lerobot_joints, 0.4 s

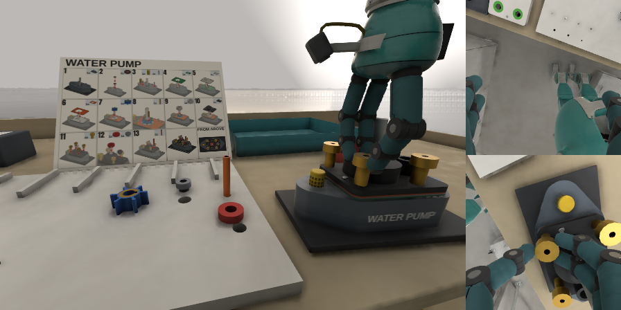R joints 65 94 -43 137 101 -89 97, 309 -294 112, 0 0 -100, 82 -58 0, 20, tips 0 -17 145, 12 21 147, -12 19 147. L joints 139 85 -82 101 -51 115 -37, 344 275 398, 0 0 -100, 0 -100 0, 126, tips 0 75 145, 12 -74 147, -12 -74 147. Torso joints 471. Base. Head -29 18. Camera 190 -45 185, 83 -45 -31, -48 -88 0
{"right_j1.pos": 64.6, "right_j2.pos": 93.8, "right_j3.pos": -42.8, "right_j4.pos": 136.9, "right_j5.pos": 101.5, "right_j6.pos": -89.2, "right_j7.pos": 96.9, "right_grip.pos": 16, "right_thumb_x.pos": 0.0, "right_thumb_y.pos": -17.3, "right_thumb_z.pos": 145.1, "right_index_x.pos": 11.5, "right_index_y.pos": 20.5, "right_index_z.pos": 146.6, "right_middle_x.pos": -11.5, "right_middle_y.pos": 18.8, "right_middle_z.pos": 146.8, "left_j1.pos": 138.5, "left_j2.pos": 84.7, "left_j3.pos": -82.2, "left_j4.pos": 100.6, "left_j5.pos": -50.8, "left_j6.pos": 114.8, "left_j7.pos": -36.6, "left_grip.pos": 100, "left_thumb_x.pos": 0.0, "left_thumb_y.pos": 75.1, "left_thumb_z.pos": 145.4, "left_index_x.pos": 11.5, "left_index_y.pos": -74.1, "left_index_z.pos": 146.5, "left_middle_x.pos": -11.5, "left_middle_y.pos": -74.1, "left_middle_z.pos": 146.5, "t1.pos": 471.0, "forward.pos": 0.0, "left.pos": 0.0, "turn_left.pos": 0.0, "pan.pos": -28.6, "tilt.pos": 18.3}

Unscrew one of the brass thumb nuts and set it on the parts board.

{"right_j1.pos": 64.3, "right_j2.pos": 93.8, "right_j3.pos": -42.4, "right_j4.pos": 136.4, "right_j5.pos": 102.0, "right_j6.pos": -89.7, "right_j7.pos": 74.4, "right_grip.pos": 0, "right_thumb_x.pos": 0.0, "right_thumb_y.pos": -3.8, "right_thumb_z.pos": 138.8, "right_index_x.pos": 11.5, "right_index_y.pos": 7.5, "right_index_z.pos": 142.5, "right_middle_x.pos": -11.5, "right_middle_y.pos": 7.0, "right_middle_z.pos": 142.4, "left_j1.pos": 138.4, "left_j2.pos": 84.8, "left_j3.pos": -82.3, "left_j4.pos": 100.7, "left_j5.pos": -50.8, "left_j6.pos": 114.7, "left_j7.pos": -36.7, "left_grip.pos": 100, "left_thumb_x.pos": 0.0, "left_thumb_y.pos": 75.1, "left_thumb_z.pos": 145.4, "left_index_x.pos": 11.5, "left_index_y.pos": -74.1, "left_index_z.pos": 146.5, "left_middle_x.pos": -11.5, "left_middle_y.pos": -74.1, "left_middle_z.pos": 146.5, "t1.pos": 471.7, "forward.pos": 0.1, "left.pos": 0.0, "turn_left.pos": 0.0, "pan.pos": -28.4, "tilt.pos": 18.2}
